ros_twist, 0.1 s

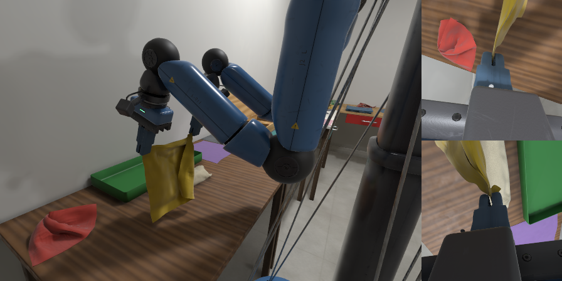R 412 66 253, 30 -1 -95, 95 -2 30, 3. L 411 279 254, 30 0 -95, -95 0 -30, 2. Base. Camera -2 626 456, 50 -80 -32, -84 -54 4

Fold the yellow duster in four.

right_twist: {linear: {x: 0.015, y: 0.004, z: 0.048}, angular: {x: 0.05, y: -0.11, z: 0.06}}
right_gripper: {position: 0.003}
left_twist: {linear: {x: 0.019, y: 0.006, z: 0.042}, angular: {x: -0.01, y: -0.09, z: 0.00}}
left_gripper: {position: 0.003}
cmd_vel: {linear: {x: 0.000, y: 0.000}, angular: {z: 0.00}}
